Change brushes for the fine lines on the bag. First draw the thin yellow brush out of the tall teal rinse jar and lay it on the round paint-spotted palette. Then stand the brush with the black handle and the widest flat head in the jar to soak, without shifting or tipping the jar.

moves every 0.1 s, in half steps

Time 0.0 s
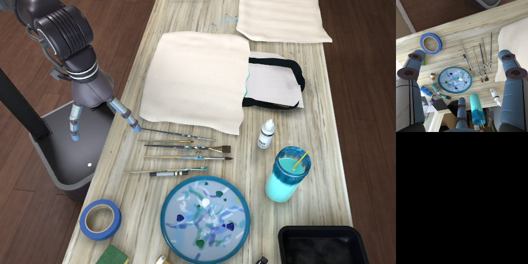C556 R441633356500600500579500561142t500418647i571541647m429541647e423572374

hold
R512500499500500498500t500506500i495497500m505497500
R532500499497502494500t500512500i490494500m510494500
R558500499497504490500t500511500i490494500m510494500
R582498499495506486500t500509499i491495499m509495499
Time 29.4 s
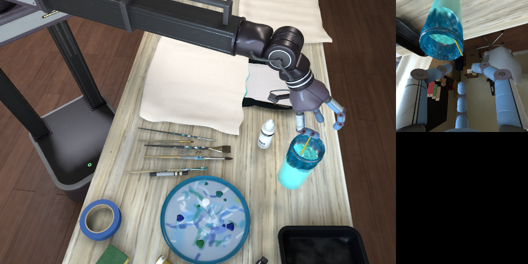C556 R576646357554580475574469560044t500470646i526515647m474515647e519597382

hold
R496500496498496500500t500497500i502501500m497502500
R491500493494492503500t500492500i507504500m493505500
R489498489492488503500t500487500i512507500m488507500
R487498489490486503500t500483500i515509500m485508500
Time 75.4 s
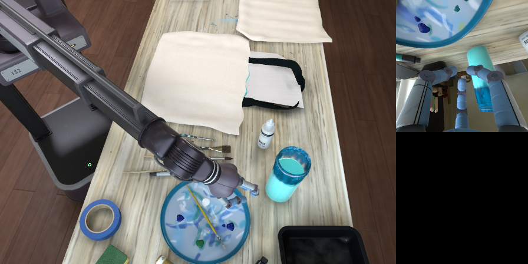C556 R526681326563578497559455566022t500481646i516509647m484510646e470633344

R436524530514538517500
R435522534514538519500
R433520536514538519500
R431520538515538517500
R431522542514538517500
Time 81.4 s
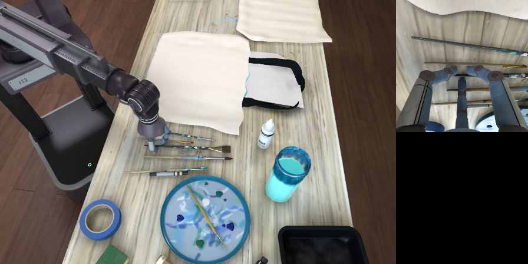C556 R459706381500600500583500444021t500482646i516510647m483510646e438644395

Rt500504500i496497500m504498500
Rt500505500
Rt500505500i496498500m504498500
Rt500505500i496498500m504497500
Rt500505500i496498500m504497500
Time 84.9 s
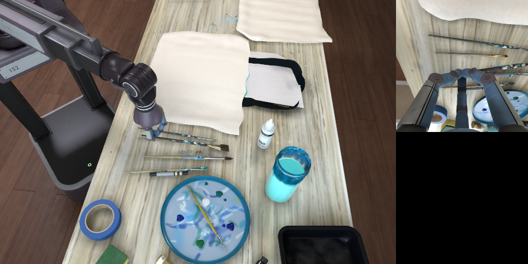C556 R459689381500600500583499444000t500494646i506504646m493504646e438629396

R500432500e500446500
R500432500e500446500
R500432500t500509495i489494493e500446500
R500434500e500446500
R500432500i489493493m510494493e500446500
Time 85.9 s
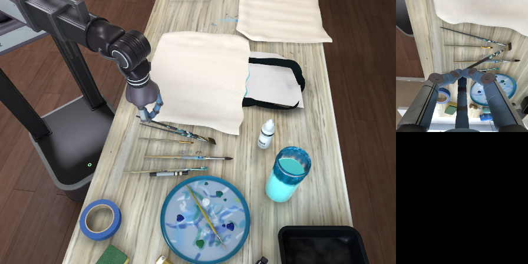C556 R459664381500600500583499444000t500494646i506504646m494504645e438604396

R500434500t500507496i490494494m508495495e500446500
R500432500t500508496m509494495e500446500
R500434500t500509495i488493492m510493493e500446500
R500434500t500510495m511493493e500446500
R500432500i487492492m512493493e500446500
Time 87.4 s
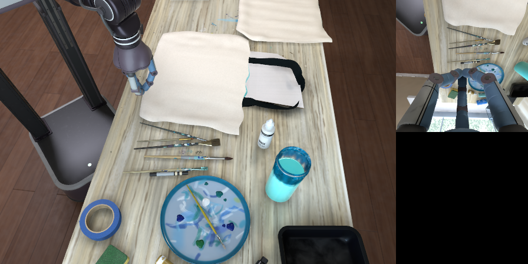C556 R459635381500600500583499444000t500494647i507505646m493505646e438573396

Rt500502499i497498499m502498499
Rt500489503i508505503m492504503
Rt500465507i525515507m475514507
Rt500446506i549528504m451528505
Rt500443500i554531499m450529501
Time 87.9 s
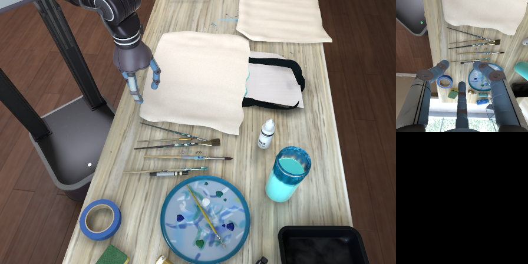C556 R459635381500600500583499444075t500452654i538523654m462522654e438573396

Rt500462495i540522495m464521496
Rt500476493i523513493m476514493
Rt500486495m487507495
Rt500492498
Rt500496499
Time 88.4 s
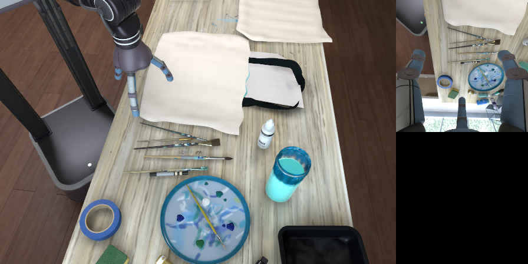C556 R459635381500600500583499444142t500417647i570541647m430541647e438573396

hold
R490500497500496500500t500507500i495497500m505497500
R474500496500490500500t500513500i490494500m510495500
R459500493500484500500i490494500m509495500
R455498494500482500500t500509499i491494499m508495499
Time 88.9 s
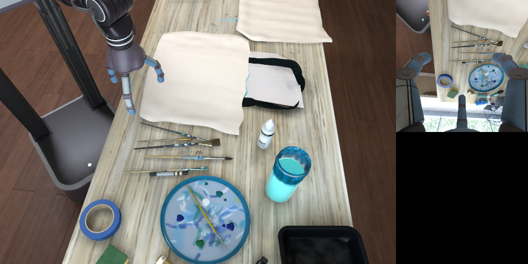C556 R454635381501600500587499450125t500429647i560535647m439536647e434573395

R461500493500484502500t500506499i490494499m509495499
R473500494500488502500t500506500i490494500m509495500
R486500497t500506500i489494500m510494500
R494500499t500507500i489494500m510494500
Rt500508500i489494500m510494500
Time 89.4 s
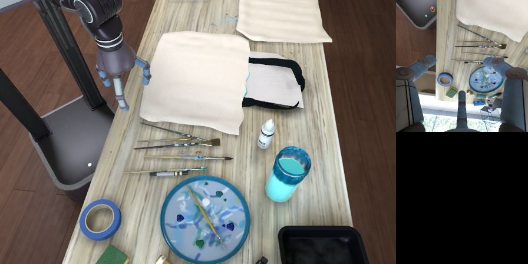C556 R449635380500600500590500456096t500439647i545526646m453527647e429573395

Rt500508500i489494497m510494500
Rt500509500i489494493m510494496
Rt500509500i490494490m510494493
Rt500509500i489494489m510494489
Rt500510497i490494492m511494489
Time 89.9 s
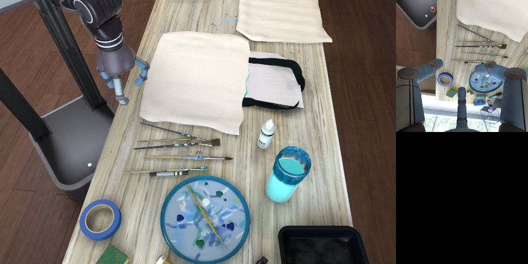C556 R449635380500600500590500456061t500453647i528516635m469518638e429573395

R500502500t500512492i491495496m510494492
R500510500t500512489i492495499m509495496e498510500
R500522500t500512489i495497500m509495499e498522500
R500536500t500510493i495497500m505497500e498536500
R500546500t500508497m504498500e498546500
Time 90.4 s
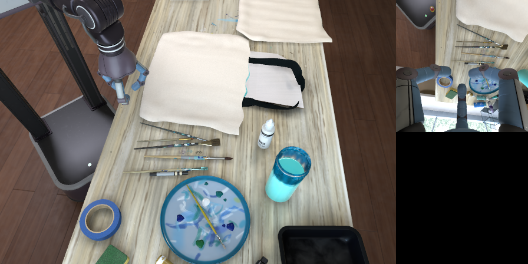C556 R449639380500600500590500456032t500471633i518511633m481511633e429577395

R500556500t500506499m503498500e498550500
R500564500t500505500e498554500
R500568500t500505500e498554500
R500566500t500502499i499499499e498554500
R500568500t500503499i496498498m503498498e498554500
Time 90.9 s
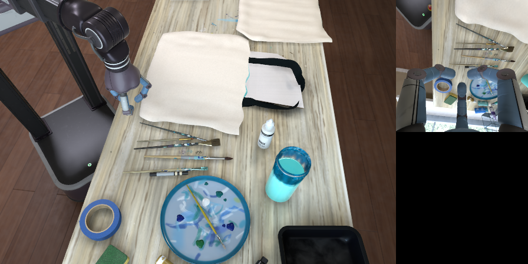C556 R449652380500600500590500456024t500478632i517509632m483509633e429589395

R500566500t500505497i493496496m506496496e498554500
R500566500t500502500i501500500m500501500e498554500
R500568500i500500501m501500500e498554500
R500568500t500500502i504502503m497502503e498554500
R500568500i502502501m498501501e498554500
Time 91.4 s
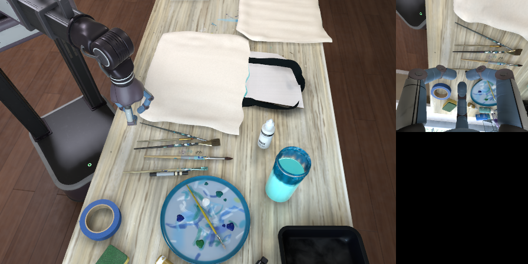C556 R449664380500600500590500456020t500481632i515508632m485509632e429601395

R500568500m498501501e498554500
R500566500i501501500e498554500
R500568500e498554500
R500566500e498554500
R500566500e498554500
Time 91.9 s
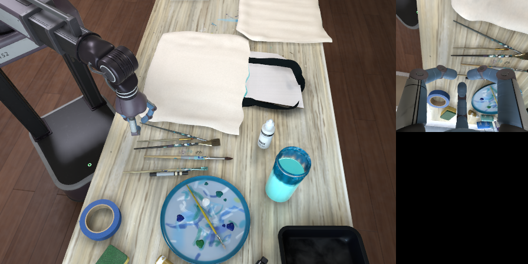C556 R449677380500600500590500456022t500481633i516510632m484509633e429614395

R500566500e498554500
R500566500e498554500
R500566500e498554500
R500566500e498554500
R500562500e500554500
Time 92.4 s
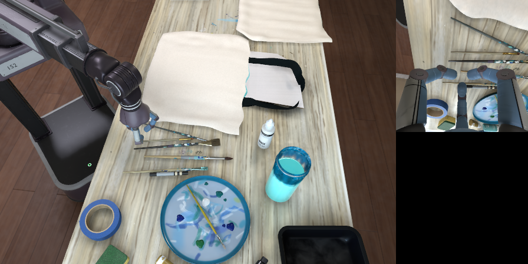C556 R449689380500600500590500456022t500481633i516510632m484509633e429626395

R500554500e498554500
R500540500e498540500
R500524500e498524500
hold
hold
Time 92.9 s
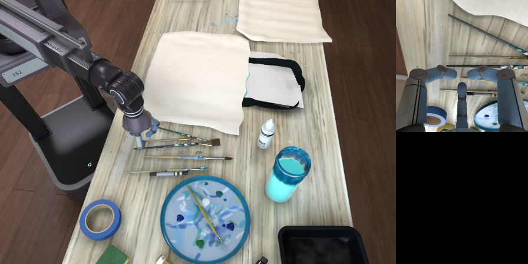C556 R449696380500600500590500456022t500481633i516510632m484509633e429634395

hold
hold
hold
hold
R494500499t500501499i499499499m501499499
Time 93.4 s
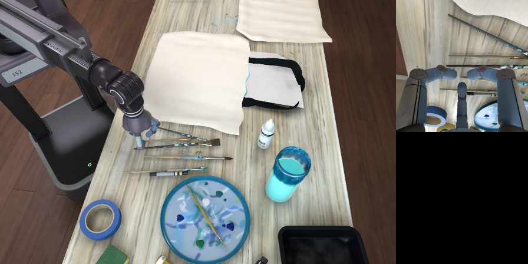C556 R449696380500600500590500456022t500481633i516510632m484509633e429634395

R488500497t500504498i496498498m504498498
R488500497t500501500i499499500m501499500
Rt500503499i497498498m503498498
Rt500500501i500500501m500500501
Rt500501499i498499499m502499499
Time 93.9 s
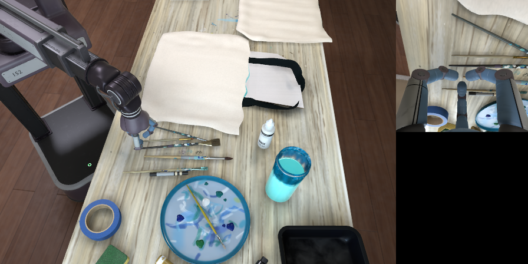C556 R447696380500600500590500456016t500484632i514508631m486508631e428634395

Rt500499501i501500502m499501502
hold
R500510500e498510498
R500528500e498528498
R500546500e498544498
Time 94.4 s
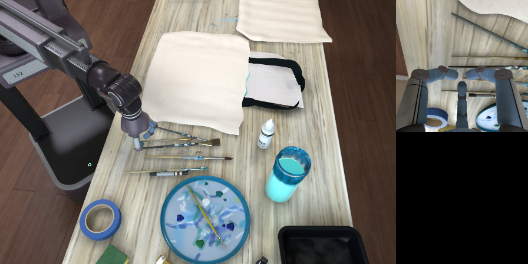C556 R447699380500600500590500456017t500483633i514508633m486508633e428636395

R500556500e500552498
R500556500e500554500
R500544500e500546500
R500526500e500526500
hold
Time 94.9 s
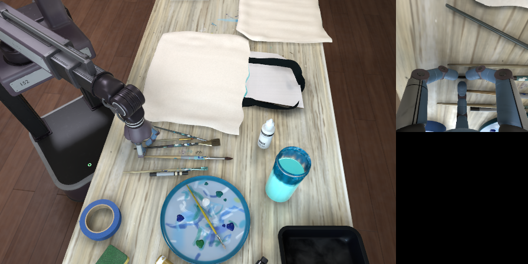C556 R447708380500600500590500456017t500483633i514508633m486508633e428647395

hold
hold
hold
R500502500
R500504500
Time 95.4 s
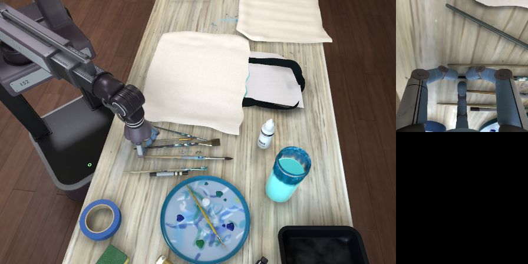C556 R447708380500600500590500456017t500483633i514508633m486508633e428647395

R500508500
R500508500
R500510498
R500510498
R500500500e500500500
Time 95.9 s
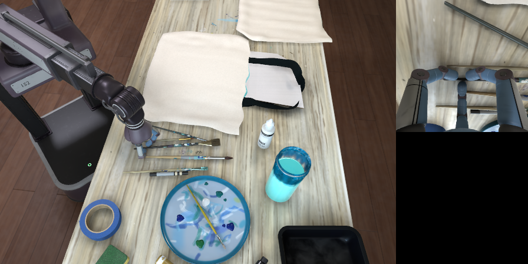C556 R447710379501600500590499456016t500484632i513509632m486508632e428648394

hold
Rm499500501
hold
hold
hold
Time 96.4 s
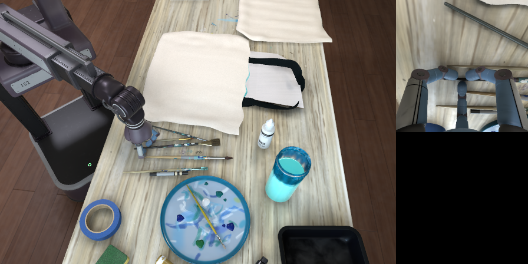C556 R448710380500600500590500456017t500483633i514508632m486508633e427648395

Ri502500501
hold
hold
hold
Ri501501501
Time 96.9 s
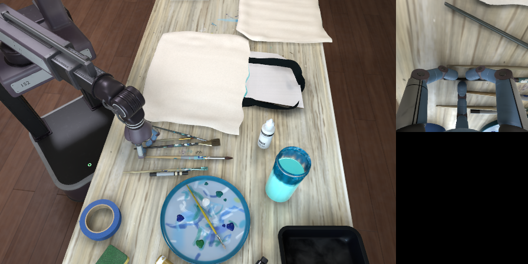C556 R447710380500600500590500456017t500483633i514508632m486508633e428648395

hold
R500502500
hold
hold
R500500500500500500500i501501502
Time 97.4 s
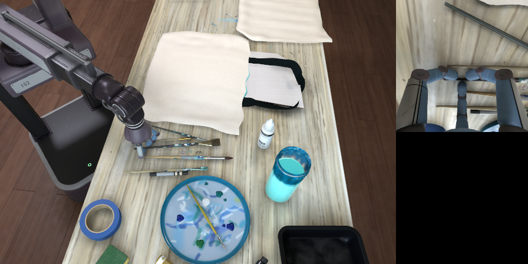C556 R447710380500600500590500456017t500483633i514508632m486508633e427648395

hold
hold
hold
hold
Rt500504500i497498500m503498500
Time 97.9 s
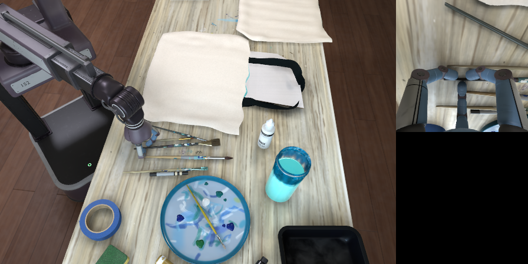C556 R447710380501600500590499456017t500483633i514508633m486508633e427648395

Rt500505500i496497500m504497500
Rt500505500i495497500m504497500
Rt500504500i495497500m504498500
Rt500504500i495498500m502499500
Rt500504500i495498500m500501500
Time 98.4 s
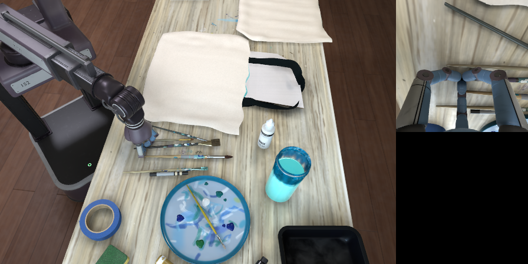C556 R447710380500600500590500456005t500490633i509504633m489506633e427648395

Rt500505500i495498500
Rt500505500
Rt500501499i498499498m503498498
Rt500502497i495497496m506496496
hold
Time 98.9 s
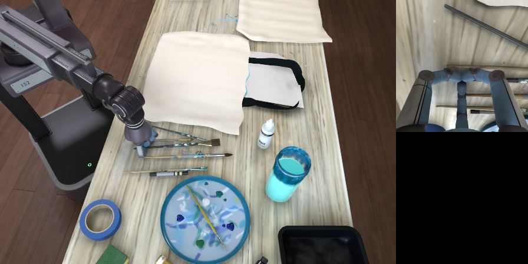C556 R448710380500600500590500456003t500492632i507503633m489506632e427648395

Rt500503498m506497497
hold
hold
R500498498
R500488498e502488498
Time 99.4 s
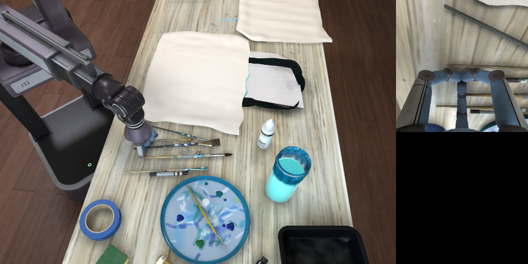C556 R447709380500600500590500456003t500492633i507503633m489506632e427648395

R500474498e502474500
R500462500e502462500
R500464500e500466500
Ri494498496m506497497
Rm505497497
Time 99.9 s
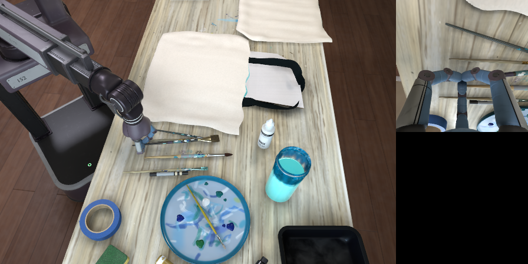C556 R447703380500600500590500456003t500492633i507503633m490506632e427642395

hold
hold
hold
R500498500
R500488500e500488500
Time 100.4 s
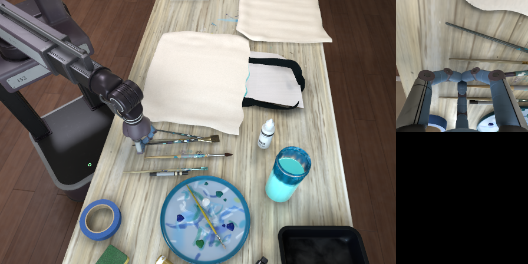C556 R448703380500600500590500456003t500492633i507503633m490506632e427642395

R500472500e500472500
R500460500e500460500
R500458500e500458500
R500470500e500470500
hold
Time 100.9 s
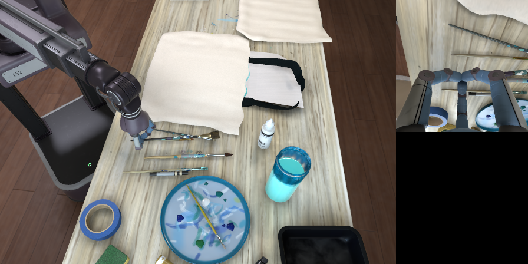C556 R448696380500600500590500456003t500492632i507503633m490506632e427635395

hold
hold
hold
R500496500
R500486500e500486500
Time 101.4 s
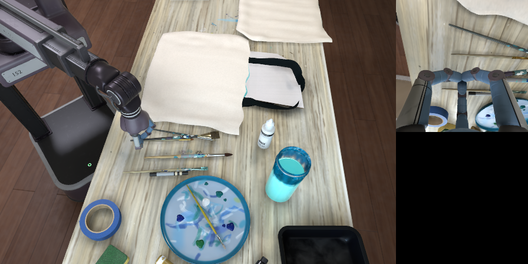C556 R448695380500600500590500456003t500492632i507503633m490506632e427634395

R500474500e500474500
R500464500e500464500
R500454500e500456500
R500444500e500450500
R500434500e500446500
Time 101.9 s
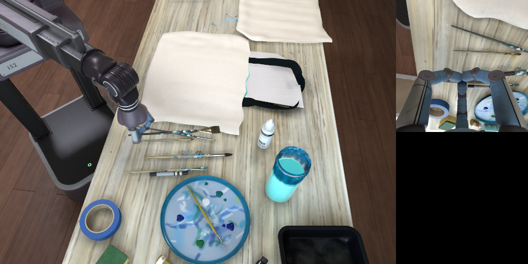C556 R448686380500600500590500456003t500492632i507503633m490506632e427626395

R500432500e500446500
R500432500e500446500
R500434500e500446500
R500432500e500446500
R500432500e500446500
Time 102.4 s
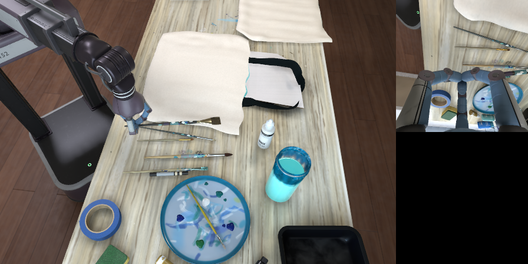C556 R448674380500600500590500456003t500492632i507503633m490506632e427614395

R500432500e500446500
R500432500e500446500
R500432500e500446500
R500432500e500446500
R500432500e500446500
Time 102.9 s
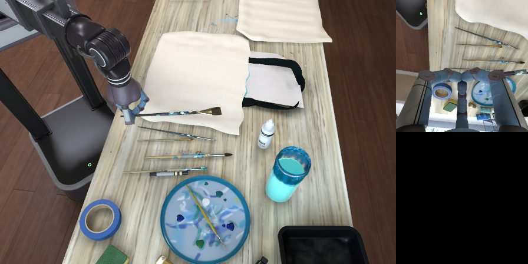C556 R448661380500600500590500456003t500492632i507503633m490506632e427601395

R500434500e500446500
R500432500e500446500
R500434500e500446500
R500432500e500446500
R500434500e500446500
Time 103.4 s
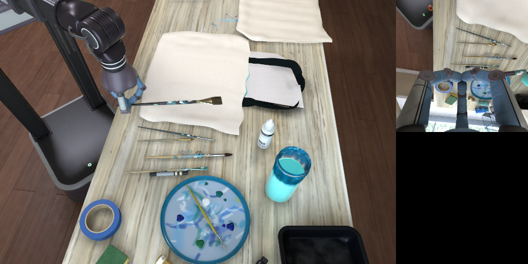C556 R448649380500600500590500456003t500492632i507503633m490506632e427589395

R500432500e500446500
R500434500e500446500
R500434500e500446500
R500436500e500446500
R500442500e500446500
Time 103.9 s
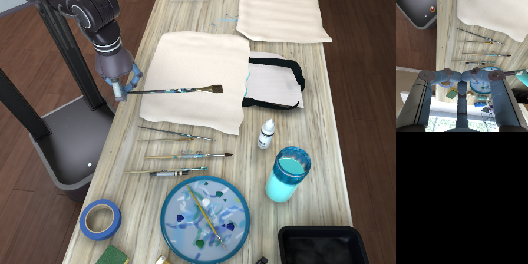C556 R448636380500600500590500456003t500492632i507503633m490506632e428576395

R500450498e500450500
R500464498e500464500
R500480500e500480500
hold
hold
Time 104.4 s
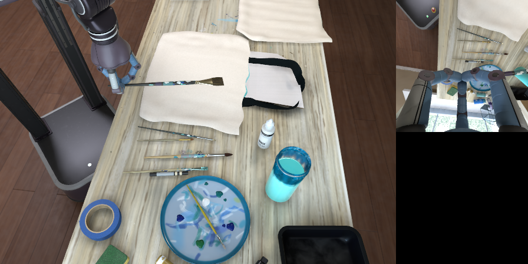C556 R448630380500600500590500456003t500492632i507503633m490506632e428569395

hold
R505500492496494502500
R510500481490490505500
R520498470485482507500
R527498462481478510500
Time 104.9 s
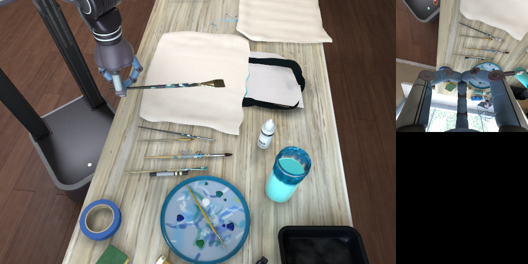C556 R450630376497600494593500463003t500492632i507503633m490506632e430569395

R534494455477472512500
R542492448475470514500
R546488446473468514500
R549486446473468514500
R551484445473468514500
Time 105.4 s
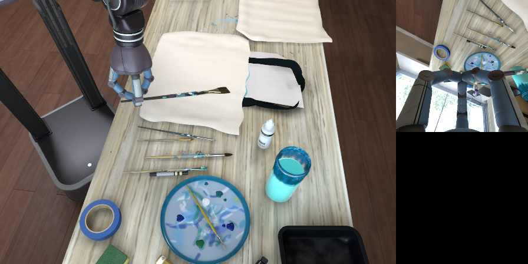C556 R459628364490596473599506485003t500492632i507503633m490506632e443569394

R555480445473468514500
R560478447473468514500
R564476446473466514500
R566474448473466512500t500504497i493498495m506496496
R568470448473468512500i493497495
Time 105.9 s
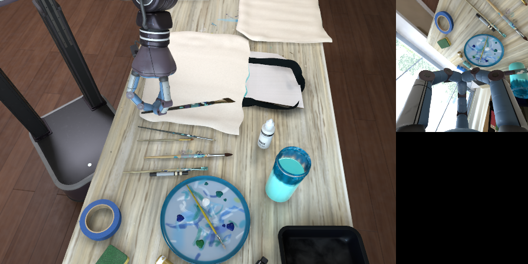C556 R473622351490587452598516509003t500492632i507503633m490506632e456569393

R572468452473468512500t500505496i492497494m507495495
R574466453473468514500t500505497m507496496
R578466455473466514500
R583464457473468514500
R585462461473468514500
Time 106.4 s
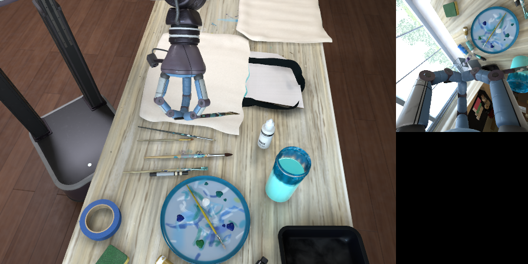C556 R490614340495574433591531528002t500492632i507502633m490507633e470569393

R587460462473468512500
R591460466473466512500i492498495m507495495
R594458470473466512500
R596458474471468515500
R598456475471468515500
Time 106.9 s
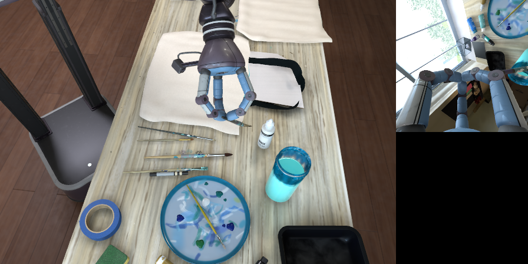C556 R512605332507559419578547541002t500492632i507502633m490507633e483569393

R601456479473468514500
R603456483473466514500
R603456487473466512500
R606458491473466512500
R606460495473468512500
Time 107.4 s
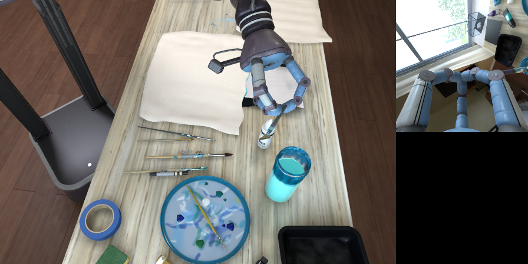C556 R535595329523543413560564548002t500492632i507502633m490506633e497569392

R606462499473468514500
R600464501475470512500
R591468504477472510500
R573474506481478508500
R557480505485482507500
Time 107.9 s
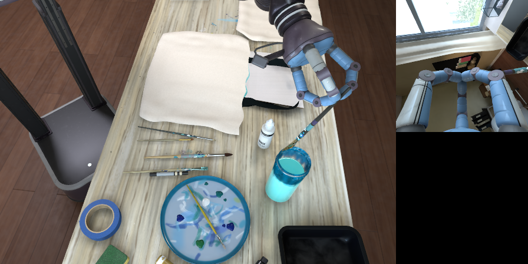C556 R556588329538531413544577546002t500492632i507502633m490506633e509569392

R539486505490488505500
R526490502494492503500
hold
R504498500498498500500
R500500500
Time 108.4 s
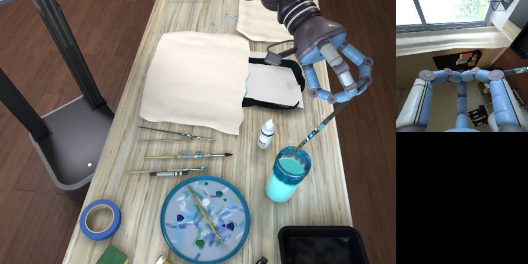C556 R561586330542528414540580545002t500492632i507502633m490506633e512569392

hold
hold
R499500508
R497500516
R497500516
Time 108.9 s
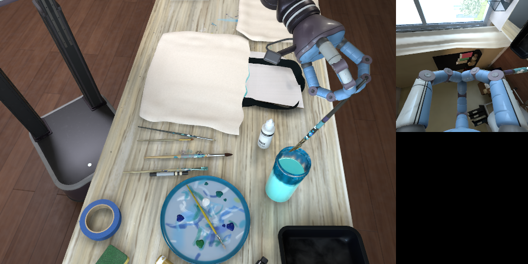C556 R561586331542528414540580545002t500492632i507502633m490506633e512569393

hold
hold
hold
R500502500
R498510500e498510500
